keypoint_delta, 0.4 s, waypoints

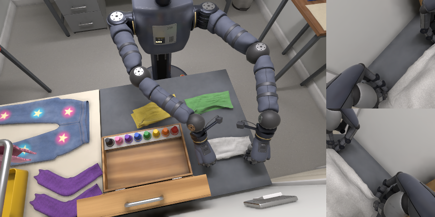R 187 840 128, 5 99 -13, 41 -14 -90, 0, tips 18 39 122, 23 57 124, 3 46 124, -10 43 56, -22 42 51. L 376 841 144, 0 100 0, 7 0 100, 0, tips 16 -42 124, 24 -53 126, 7 -51 125, -10 -40 63, -21 -39 56. Base. Camera 863, -1 91 42, 100 1 0

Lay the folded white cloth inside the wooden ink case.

R500500500t500514494i500495498m503492495r500500500l501499500 L505482505504500552497500448t499528501i500473500m499470500r500500503l500500504 B500500500
